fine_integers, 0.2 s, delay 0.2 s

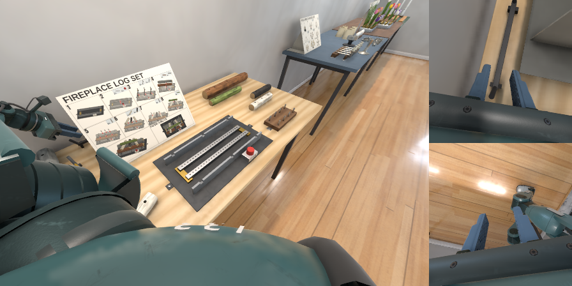R 276 -290 131, 0 -1 -100, -95 -30 0, 42. L 198 792 83, 59 2 -80, -19 -97 -16, 32. Base. Head 33 46. Camera 97 44 527, 58 38 -72, 54 -84 0
27567,-28999,13146,25301,-18580,111,4164,19825,79237,8338,-28767,3484,-9423,3240,0,0,0,5742,8016

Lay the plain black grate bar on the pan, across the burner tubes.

27578,-28993,13163,25306,-18578,116,4164,21580,79262,6630,-28369,4207,-9042,3240,3,-11,2,5714,8017
